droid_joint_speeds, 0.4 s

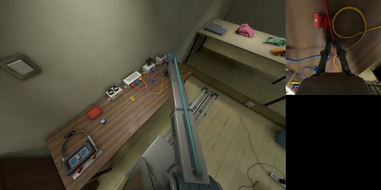R joints -41 87 193 193 0 -87 -156, 687 554 15, 0 0 -100, 30 -96 0, 16. Torso joints 593. Base. Camera 3 218 768, 37 37 -85, 70 -71 0

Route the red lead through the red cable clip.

[0.00, 0.00, 0.000, 0.000, 0.00, 0.00, 0.00, 0.92, 0.000, 0.000, 0.000, 0.000]
